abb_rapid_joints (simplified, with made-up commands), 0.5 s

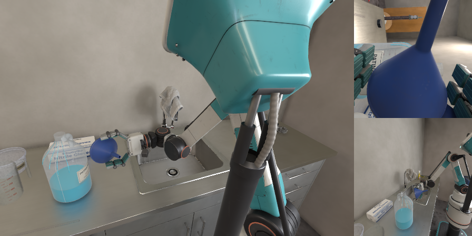R joints -30 27 146 88 73 16, 418 496 218, -21 98 -4, 25 9 96, 109. Torso joints 79. Camera -226 403 684, 86 -26 -44, -26 -96 7
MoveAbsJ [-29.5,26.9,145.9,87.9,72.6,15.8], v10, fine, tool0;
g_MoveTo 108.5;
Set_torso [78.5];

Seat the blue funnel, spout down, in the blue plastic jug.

MoveAbsJ [-30.7,24.6,141.3,94.1,70.8,-6.9], v150, fine, tool0;
g_MoveTo 104.6;
